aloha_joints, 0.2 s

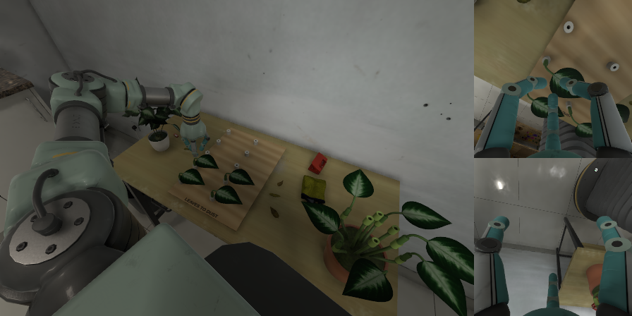R joints 81 98 -94 137 -128 96 110, 252 -430 201, 0 0 -100, 17 99 0, 142, tips 0 -82 147, 71 41 147, -71 41 147. L joints 91 74 -113 86 -115 82 -26, 424 551 139, -1 5 -100, 96 -27 -2, 25, tips 0 21 146, 17 -10 146, -17 -10 146. Torso joints 394. Base. Head 40 46. Camera 85 52 700, 53 44 -72, 64 -77 0
[1.589, 1.300, -1.972, 1.508, -2.003, 1.429, -0.460, 0.17, 0.000, 0.021, 0.146, 0.017, -0.010, 0.146, -0.017, -0.010, 0.146, 1.408, 1.708, -1.639, 2.388, -2.229, 1.670, 1.925, 1.00, 0.000, -0.082, 0.147, 0.071, 0.041, 0.147, -0.071, 0.041, 0.147, 0.394, 0.000, 0.000, 0.000, 0.698, 0.806]

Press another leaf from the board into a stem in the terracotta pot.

[1.543, 1.296, -1.976, 1.418, -1.959, 1.368, -0.609, 0.20, 0.000, 0.022, 0.146, 0.019, -0.011, 0.146, -0.019, -0.011, 0.146, 1.408, 1.708, -1.639, 2.388, -2.229, 1.669, 1.925, 1.00, 0.000, -0.082, 0.147, 0.071, 0.041, 0.147, -0.071, 0.041, 0.147, 0.394, 0.000, 0.000, 0.000, 0.698, 0.806]
